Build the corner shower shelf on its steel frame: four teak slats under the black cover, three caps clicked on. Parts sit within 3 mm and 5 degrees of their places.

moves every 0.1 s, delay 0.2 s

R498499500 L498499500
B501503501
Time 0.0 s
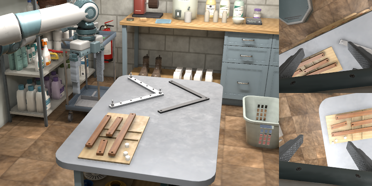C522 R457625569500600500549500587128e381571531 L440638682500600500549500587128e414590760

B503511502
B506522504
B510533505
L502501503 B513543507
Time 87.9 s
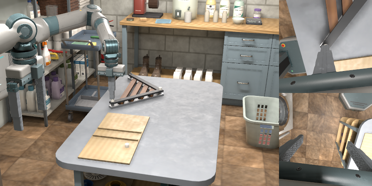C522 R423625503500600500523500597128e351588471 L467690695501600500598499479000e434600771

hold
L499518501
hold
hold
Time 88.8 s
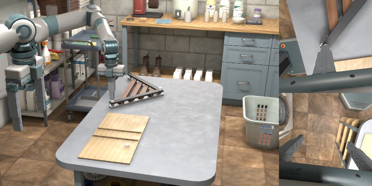C522 R423626503500600500523500597128e351589471 L467691695501600500598499479000e435601770

L507477453500500500506e534480459
L511487438e545481443
L513494431500500500504
L514498430
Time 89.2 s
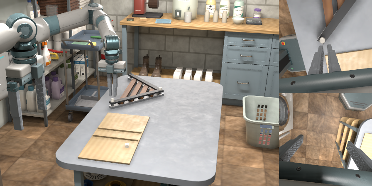C522 R423625504500600500523500597128e351588471 L469684688501600500598499479012e439596765

L513499430500500500505
L513499431
L512499431499500500504e530498432
L513500431e525499433
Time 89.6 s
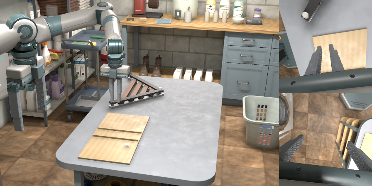C522 R423625503500600500523500597128e351589471 L474682665500600500598500479021e454593745

L513500431499500499505e521499433
L513500431e518503431
L513499431499500499505e514504432
L513499432
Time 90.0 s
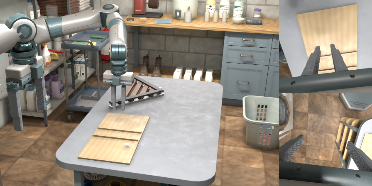C522 R423625503500600500523500597128e351589471 L479682642500600500598500479030e463592722

L514499432499500499504
L514502432
L513507434e500513431
L511516443
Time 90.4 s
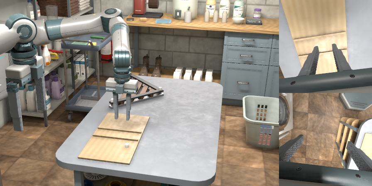C522 R423625503500600500523500597128e351589471 L484682619500600500598500479039e468593700

L509523455
L506525472
L503522486
L501514496
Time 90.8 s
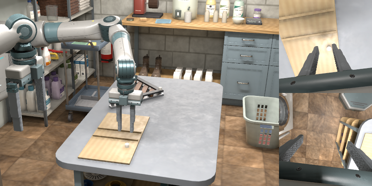C522 R423625503500600500523500597128e351589471 L489687598500600501598500479039e468598679

hold
L499502501500500500500
hold
hold
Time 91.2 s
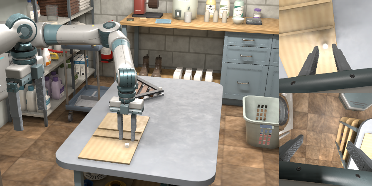C522 R423625503500600500523500597128e351589471 L490693594500600500598500479039e468603674

hold
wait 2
L499498503
hold
hold
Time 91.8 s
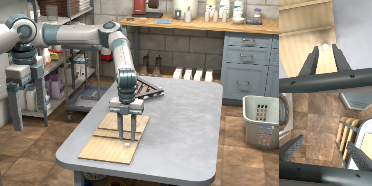C522 R423625503500600500523500597128e351589471 L490693594500600500598500479039e468603674

hold
L499508501
L499517501
L499521501
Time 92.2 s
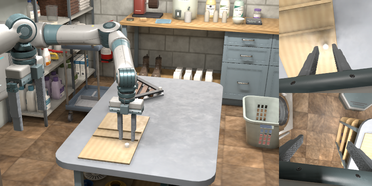C522 R423625503500600500523500597128e351589471 L490693595500600500598500479039e468603674

L500518501
L499511501
hold
hold
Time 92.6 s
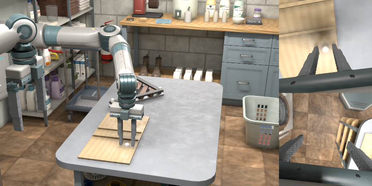C522 R423625503500600500523500597128e351589471 L490699595500600500598500479039e468607674

hold
L499499501499500500461
hold
hold
hold
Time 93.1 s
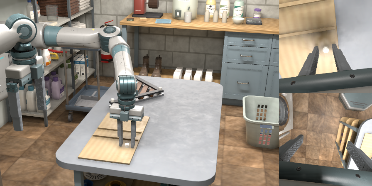C522 R423625503500600500523500597128e351589471 L490700595500600500598500479039e468608674

hold
hold
L499497501
L500486501e499489497
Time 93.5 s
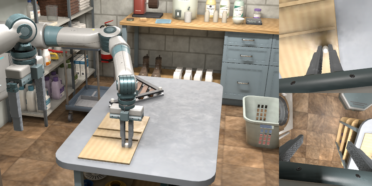C522 R423625503500600500523500597128e351589471 L490700595500600500598500479017e468608674

L500472504e500482501
L500458515e501473513
L498453530
L499461548
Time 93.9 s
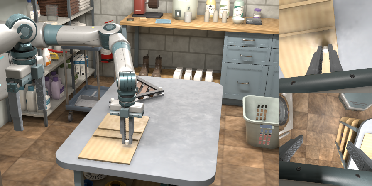C522 R423625503500600500523500597128e351588471 L490693595500600500598500479017e468602676

L499473561
L500487569e500488562
L500494571
L499498571
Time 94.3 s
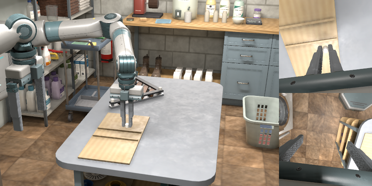C522 R423625503500600500523500597128e351588471 L489683610501600499598499479017e469596689

L499499572
L499499572e488498561
L499499572
L499499572
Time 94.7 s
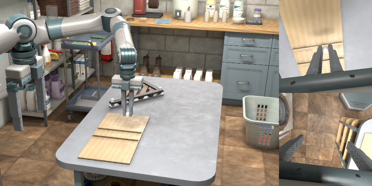C522 R423625503500600500523500597128e350588471 L489682633501600499598499479017e467594711

L499499572
L500499572e476502558
L500500572
L499500571
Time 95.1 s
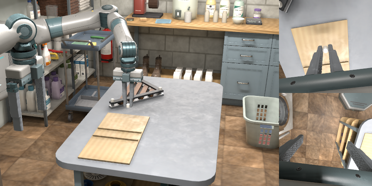C522 R423625503500600500523500597128e350589471 L489682657500600499598499479017e460594733

L499500571
L499499571e467506549
L500499571e464505548
L500499571e463506545
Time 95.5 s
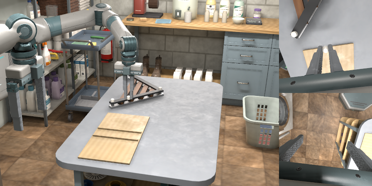C522 R423625503500600500523500597128e350589471 L489682681500600499598500479017e450595752

L499500571e463508541
L500499571
L499500571
L499500571
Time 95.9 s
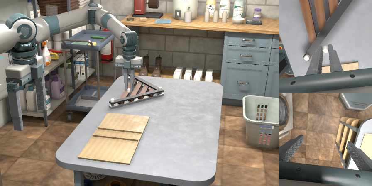C522 R423625503500600500523500597128e351589471 L488682704500600499598500479017e437597768

L499499571
L500499571
L500499571e467507522
L499500571
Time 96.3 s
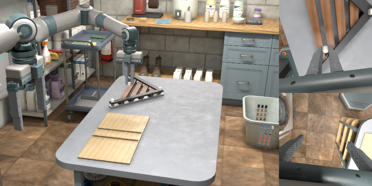C522 R423625504500600500523500597128e351589471 L488682728500600499598500479017e423602780

L499499571
L499499571
L500499570
L499500570
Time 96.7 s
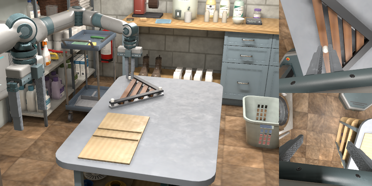C522 R423625504500600500523500597128e351589471 L488682754500600499598500479017e409605788

L499499570
L499499570
L499499569
L499499564
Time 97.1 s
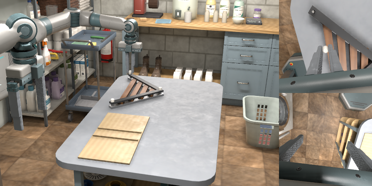C522 R423625504500600500523500597128e351589471 L488682775500600499598500479017e404607790

L499500555
L499505537
L500509520
L500508507
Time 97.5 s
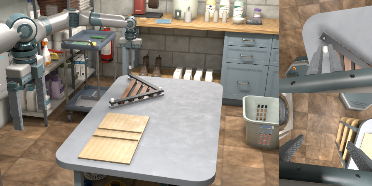C522 R423625504500600500523500597128e351589471 L487683796500600499598500479017e402609791

hold
hold
hold
hold
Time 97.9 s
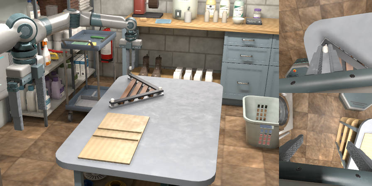C522 R423625504500600500523500597128e351589471 L487686799500600499598500479017e403609791

hold
L499498498
L499498496
hold
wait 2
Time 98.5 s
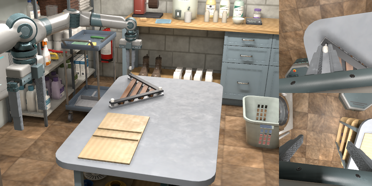C522 R423625504500600500523500597128e351589471 L487685798500600499598500479017e403609791

L499499500
L500502501
L501506502
L501509502501499499500
L500511501e504498497
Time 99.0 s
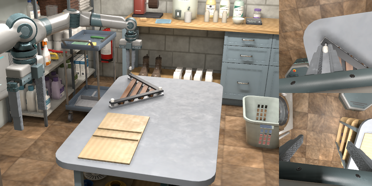C522 R423625504500600500523500597128e351589471 L487686798500600499598500479017e403609791

L499510500
L499509500500500500500
L499508499
L499507500
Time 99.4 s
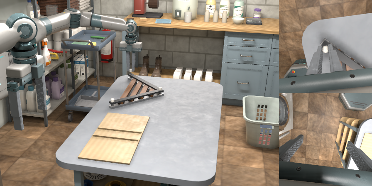C522 R423625504500600500523500597128e351588471 L488690799501600500598499480017e403609791

L499506500
L499505500
hold
L499505500
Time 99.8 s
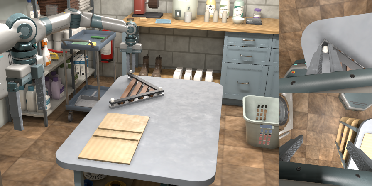C522 R423625503500600500523500597128e351588471 L488692799501600500598499480017e404609790

hold
hold
hold
hold
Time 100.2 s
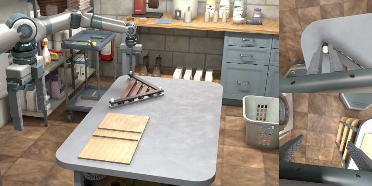C522 R423625504500600500523500597128e351588471 L488693799500600500598500480017e404609790

L499499499500500500510
L499499499500500500508
hold
hold
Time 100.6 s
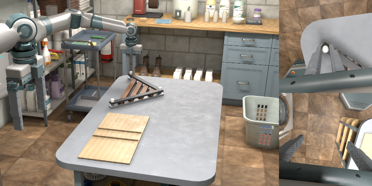C522 R423625504500600500523500597128e351588471 L488693799500600500598500480026e404609790

L498494500
L498487499
L498484499
L499486498
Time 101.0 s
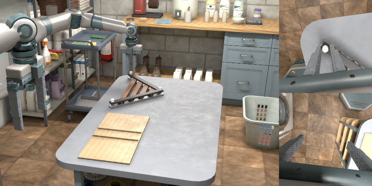C522 R423625504500600500523500597128e351588471 L488693799500600500598500480025e404609790

L499491499500500500493
L499497499
L499501499500500500475
L499504499
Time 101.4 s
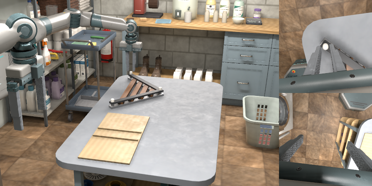C522 R423625504500600500523500597128e351588471 L488689799500600500598500480018e404609791

L499506499
L499509500
L499512500
L499516500
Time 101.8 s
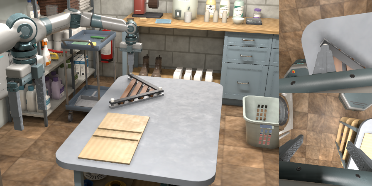C522 R423625504500600500523500597128e351588471 L488690799500600500598500480000e404609791

L499518500
hold
hold
hold
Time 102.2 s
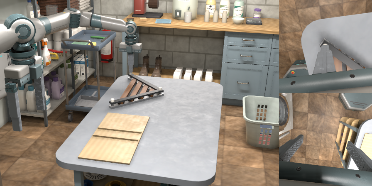C522 R422625503500600500523500597128e351588471 L488691798501600501598499480000e404609790

hold
hold
L499508501
L499498501499500500510
L499487501499500500509
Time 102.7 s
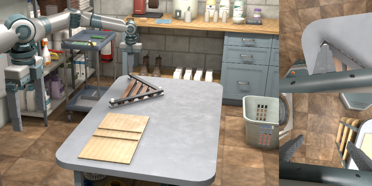C522 R422625503500600500523500597128e351588471 L488691798501600501598499480000e405609790

L499475500499500500515
L496458497
L496446492499500500516
L495443483
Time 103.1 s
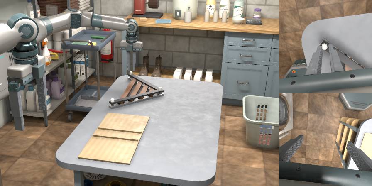C522 R423625504500600500523500597128e351588471 L488685799500600500598500480021e403608791

L494447473500500500513
L493457462
L492466455500500500508
L491475454
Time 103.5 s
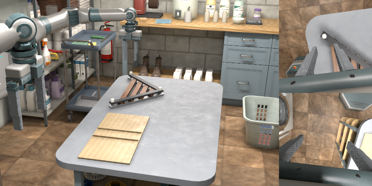C522 R423625504500600500523500597128e351588471 L487669793501600500598499480048e402607791

L491482458500500500504
L493488468
L495491477
L497495487
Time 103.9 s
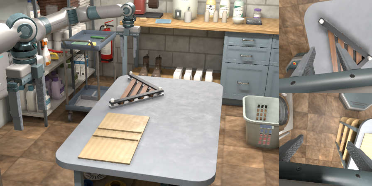C522 R423625504500600500523500597128e351588471 L485660777501600501598499480060e401606792

hold
hold
hold
hold
